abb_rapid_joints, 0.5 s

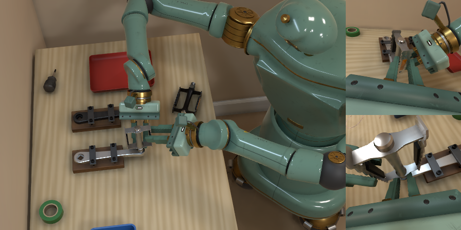R joints 133 74 -103 119 104 -56 25, 616 -266 846, 56 42 -72, 60 -80 1, 17. L joints 126 3 -99 89 65 -24 53, 600 -232 906, 33 -86 -38, -93 -36 0, 21. Torso joints 83. Camera 1229 378 2216, -44 -38 -81, -62 78 -2
T_ROB_R: MoveAbsJ [132.5,73.8,-103.5,119.0,104.0,-55.9,24.9], vmax, fine, tool0;
T_ROB_R: g_MoveTo 17.2;
T_ROB_L: MoveAbsJ [126.3,3.1,-99.0,88.8,65.4,-23.5,53.1], vmax, fine, tool0;
T_ROB_L: g_MoveTo 21.5;
Set_torso [83.4];

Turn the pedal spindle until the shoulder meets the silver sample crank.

T_ROB_R: MoveAbsJ [135.4,66.4,-106.5,129.3,80.4,-74.8,84.4], vmax, fine, tool0;
T_ROB_R: g_MoveTo 8.5;
T_ROB_L: MoveAbsJ [112.6,3.6,-82.7,76.5,113.2,-35.3,-9.1], vmax, fine, tool0;
T_ROB_L: g_MoveTo 20.3;
